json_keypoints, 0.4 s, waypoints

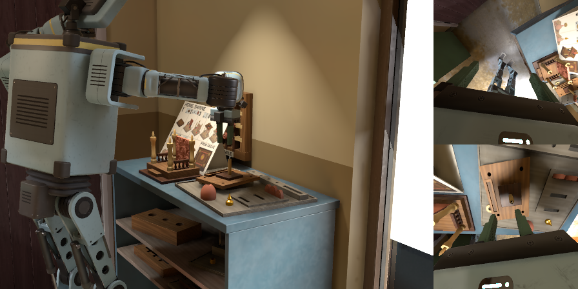R 410 -377 184, -1 0 -100, -10 -99 0, 39. L 335 293 421, 0 0 -100, 46 -89 0, 110. Base. Camera -1262 -1600 610, 78 59 -21, 60 -80 0
{"right": {"points": [410.4, -377.2, 303.6, 412.5, -347.8, 183.5, 406.6, -406.7, 183.6]}, "left": {"points": [334.4, 293.6, 540.8, 364.7, 235.5, 421.1, 304.8, 350.9, 420.5]}, "base": [0.0, 0.0, 0.000]}

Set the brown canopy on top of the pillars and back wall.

{"right": {"points": [415.2, -397.2, 234.6, 417.8, -367.5, 114.7, 412.5, -426.4, 114.6]}, "left": {"points": [335.0, 293.7, 540.1, 365.1, 235.6, 420.3, 305.2, 350.9, 419.8]}}
